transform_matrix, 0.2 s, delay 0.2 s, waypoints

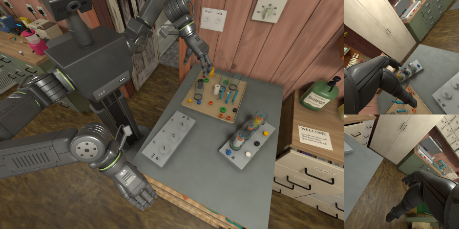R 555 -199 1172, 0 0 -100, 100 0 0, 81, tips 13 -10 103, 18 89 104, 3 90 105, -11 90 102, -24 88 86. L 431 211 1274, 1 0 -100, -100 -2 -1, 81, tips 13 11 103, 20 -89 104, 5 -90 105, -9 -34 56, -18 -33 51. Base. Camera 697 -198 1651, -41 41 -81, 75 67 -4
right matrix: 0.000 1.000 -0.003 0.555 1.000 0.000 0.001 -0.199 0.001 -0.003 -1.000 1.172; gripper: 0.081; thumb: 0.013 -0.010 0.103; index: 0.018 0.089 0.104; middle: 0.003 0.090 0.105; ring: -0.011 0.090 0.102; little: -0.024 0.088 0.086
left matrix: 0.017 -1.000 0.008 0.431 -1.000 -0.017 -0.004 0.211 0.004 -0.008 -1.000 1.274; gripper: 0.081; thumb: 0.013 0.011 0.103; index: 0.020 -0.089 0.104; middle: 0.005 -0.090 0.105; ring: -0.009 -0.034 0.056; little: -0.018 -0.033 0.051
base: 0.000 0.000 0.000

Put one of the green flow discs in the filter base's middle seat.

right matrix: 0.000 1.000 -0.002 0.555 1.000 0.000 0.000 -0.198 0.000 -0.002 -1.000 1.173
left matrix: 0.196 -0.975 0.103 0.450 -0.979 -0.201 -0.039 0.309 0.059 -0.093 -0.994 1.284; thumb: 0.013 0.010 0.103; ring: -0.009 -0.033 0.056; little: -0.018 -0.032 0.051
